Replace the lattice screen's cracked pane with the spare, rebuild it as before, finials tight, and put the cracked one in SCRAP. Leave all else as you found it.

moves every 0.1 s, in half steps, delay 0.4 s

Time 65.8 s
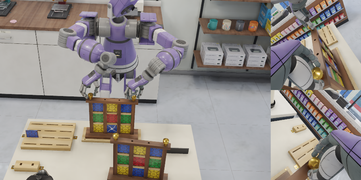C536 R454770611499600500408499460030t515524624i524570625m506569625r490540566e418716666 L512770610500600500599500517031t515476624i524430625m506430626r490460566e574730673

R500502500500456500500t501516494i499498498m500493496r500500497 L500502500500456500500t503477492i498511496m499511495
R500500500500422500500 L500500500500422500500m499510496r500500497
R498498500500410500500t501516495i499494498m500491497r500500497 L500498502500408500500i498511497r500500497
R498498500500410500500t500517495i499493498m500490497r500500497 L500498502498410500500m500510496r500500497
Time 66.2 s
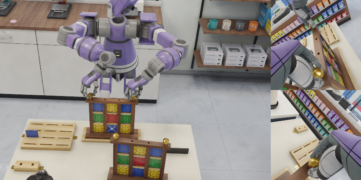C536 R454770610500600500410500456022t515527625i524564626m506565626r490540566e417714667 L512770610500600500598500521022t515472625i524435625m506435625r490460566e575730673

R498498498500410500500t500520494i499492498m499489496 L500500500498412502500r500500497
R500498498500406498500t500522493i499491498r500500497 L500500500500406502500e487488491
R500498498500402498500i499492498 L498500500500400500500r500499497
R498498498500404498500m500489496r500501497e450520531 L500500498500402500500
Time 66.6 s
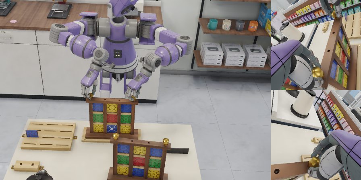C536 R454770611499600500447500415021t516529624i523565625m506565625r490540562e405713671 L512770610501600500571499570020t514471624i524435625m506436625r490460561e581726678

R498500498500408498500 L500500498500408500500
R500500498500410498500 L500500498500410500500r500499499
R500500498500412498500t500521493r500501499 L500500498500412500500e428480464
R500498498500412500500e511544483 L500500498500410500500
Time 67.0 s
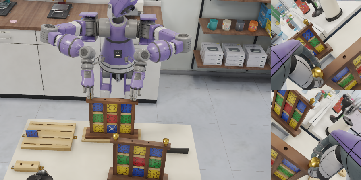C536 R454770611499600500517501401020t516529624i524565625m505564625r490540559e390717679 L512771610500600500508500600020t514471624i524435625m506436625r490459558e579722677

R500500498500406500500e532554468 L500500500502404500500m500510497r500499499e414488469
R502500498500406500500t500521493r500501499 L500500500502406500500e412476477
R502500500500440498500 L500500500502440498500
R502500502500478500500
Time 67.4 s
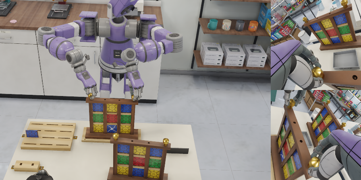C536 R454770611500600500575500434020t516530624i524565625m506565625r490542557e386723681 L512770610500600500443500582020t514471624i524436625m506436625r490458557e566719670

R502500502 L500500502500498500500
Rt499514496i499495499m500491497
hold
Rt500516495i499494498m500490496
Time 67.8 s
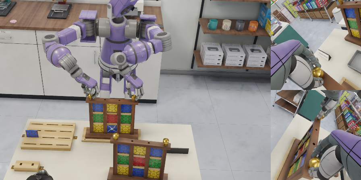C536 R454770610501600500598499481020t515530624i524565625m506565625r490543556e393731675 L512770610501600500409500541020t515471624i524435625m506436625r490457556e549715665

Rt500515495i499495498m500491496
Rt500515496
hold
Le498490502
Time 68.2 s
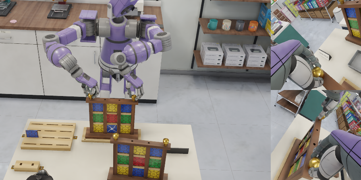C536 R454770611500600500598500482021t514529624i523565625m506565626r490543556e393731675 L512770610500600500409500541020t515471624i524435625m506436625r490457556e549716665

R500496498 L502498500
R500494500 L502496500e496486502
R500494500 L500494498e496484504
R500496500 L500494500e496488502
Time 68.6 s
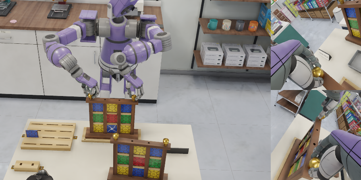C536 R454770611500600500598500482021t514529624i523564624m506565625r490543556e393731674 L512770610500600500409500542020t515471624i524435625m506436625r490457556e549716665

Le500494502
hold
hold
R498486500 L500486500
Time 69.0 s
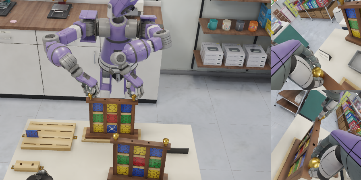C536 R454769610500600500598500482021t514529624i523564625m506565625r490543556e393731674 L512770610500600500409500542020t515471624i524435625m506436625r490457556e548712665

R496474502500502500500 L502472500500502500500
R492478504500510500500 L508478505500510500500
R485490509500518500500t502516495 L517492511500516500500
R475496514500526500500t502518494i499494499m500489496 L527496512500526500500
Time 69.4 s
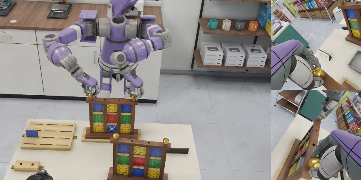C536 R454769610500600500598500482021t514529624i523564625m506565625r490543556e393730674 L512769610500600500409500542020t515471624i524435625m506436625r490457556e548712666

R467498516500532500500t502521493i499493498m500488495 L533498516500534500500
R465500518500536500500i499492498 L535500520500536500500
R463502520500538500500 L535500520500538500500e568494534
R463500520500538500500 L537498520500538500500e566498536
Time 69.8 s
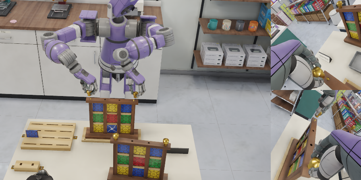C536 R451765612500600500596500472021t514529624i523565625m506565625r490543556e391729676 L514765611500600500413500550020t515471624i524435625m506436625r490457556e552710667

R463500518500538500500 L535500520502538500500e563500538
R463500518500538500500 L535500518502538502500
R465504518500538500500 L535504518500538500500
R471524516500538500500 L531524516500538500500
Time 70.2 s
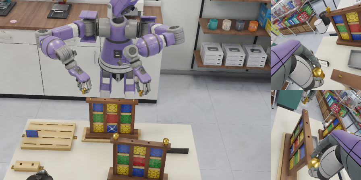C536 R443765616500600500585500447020t515530624i524565625m506565625r490543556e381728685 L522765615500600500431500572020t515471624i524435625m506436625r490457556e566709673

R477542513500538500500 L525540512500538500500
R487570509500534500500e487514517 L517568509500534500500
R492594504500534500500e493522508 L508592505500534500500
R498606502500530500500e500532498 L500604502500530502500
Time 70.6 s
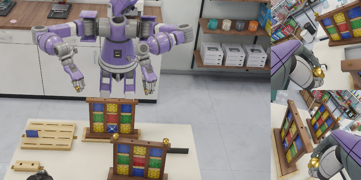C536 R436766620500600500566500425020t515530624i524565625m506565625r490543556e373727694 L530766619500600500455500589020t515471624i524435625m506436625r490457556e580710682

R502610500500528500500e507536490 L496610500500528502500
R506608500500528500500 L496610500500528500500
R504610500500528500500 L496612500500528500500e498546492
R504608500500526500500 L498608500500526500500e493544490
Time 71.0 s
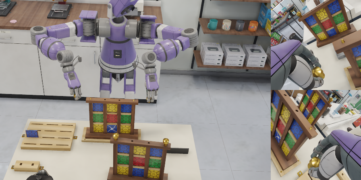C536 R433784622500600500544500410020t515530624i524565625m506565625r490543556e370731698 L533783621500600500481500598020t515471624i524435625m506436625r490457556e589719687

R504606500500526500500 L496608500498526500500e491548491
R502598500498522500500 L496600498498522502500e489550489
R502590502498518500500 L498592500500516502500e487548489
R502576502500510500500 L498578500500508500500e485542489
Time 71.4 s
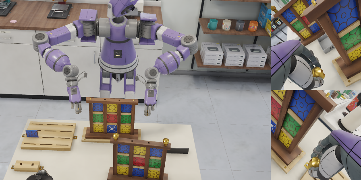C536 R434808622500600500524500403020t515530624i524565625m506565625r490543556e373740695 L532808621500600501502499600020t515471624i524435625m506436625r490457556e590729686

R500560500 L500562500
R500542500 L500544500500500500500
R500526500 L500524500
L500508498
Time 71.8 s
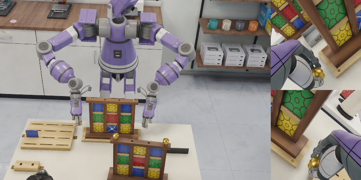C536 R434829622500600500509500400020t515530624i524565625m506565625r490543556e377751691 L531829621500600501517499599020t515471624i524435625m506436625r490457556e588740684

hold
R500500500 L500500500
hold
R500500500500502500500t501516495i499494498m499490496 Lt501484495i499509497m500507497
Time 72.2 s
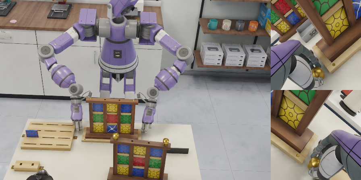C536 R434838622500600500509500400020t515530624i524565625m506565625r490543556e380756690 L531838621500600501518499598020t515471624i524435625m506436625r490457556e585746683

R500500500500504500500t500505499i500498500m500497499 L500500500500498500500t500494499i500503499m500503499
R500500500500506500500t500499500i500501500m500501500 L500500500500494500500t500501500i500499500m500499500
R500500500500508500500t500499500 L500500500500492500500t500501500i500498500m500499500
R500498500500510500500t500499500i500502500m500502500 L500496500500492500500t500501500i499498500m500498500
R502480500t500498500i500503500m500502500 L500478500500494500500t500502500i500498500m500498500
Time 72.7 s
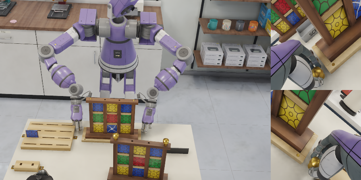C536 R434838622500600500508500400020t515529624i524565625m506565625r490543556e380757690 L531838621500600500517500598020t515471624i524435625m506436625r490457556e585746683

R500456500498502500500t500494500i500506500m500506500r500499502e490474501 L500456500t500505500i500495500m500494500r500501502
R496430504494500500500t500491500i500509500m500509500r500499505 L496430500t500509500i500491500m500490500r500501505
R491418513490502501500r500499505 L488416505500498500500r500501505e512450505
R486418525480502499500r500499506 L475406512500496500500r500501506e506448502
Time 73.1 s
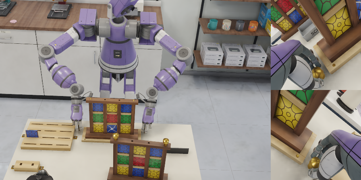C536 R434837622500600500502500400025t514527624i524566625m506567626r490543556e381758690 L531837621500600500512500599024t515473625i524433625m506434626r490457556e585747683

R478424533470500500500t501498500r500499505 L461404516500496500500r500501505e500452498
R474424540464500500500r500499504 L453398517500496500500r500501504e492452493
R474428540464502498500 L453400517502494500500e487452489
R474428538464502498500r500500501 L455402517502494500500e485450489
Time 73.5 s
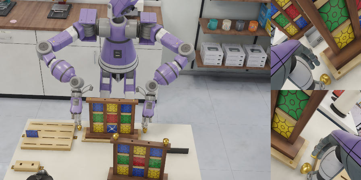C536 R434824623500600495501495400041t514519624i524575625m506575626r490542560e376751693 L530823622500600500511500599041t515481625i524425625m506425626r490458560e588739684

R476434538466500500500r500500501 L453404517500496500500r500500501e479450487
R482448529474500502500 L451400515500496500500e473448486
R487468517482500499500 L448402509500494500500e465448482
R493484508490500499500 L439414494e448452473
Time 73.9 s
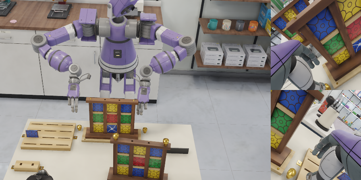C536 R429806630500595470500470405044t515518624i524576625m506577626r490540565e367747707 L521801625500600500507500600044t515483625i524424625m506424626r490460565e587729683

R496494502 L430428476502496500500e434454466
L423448455
R500500500 L420470439
L424490433
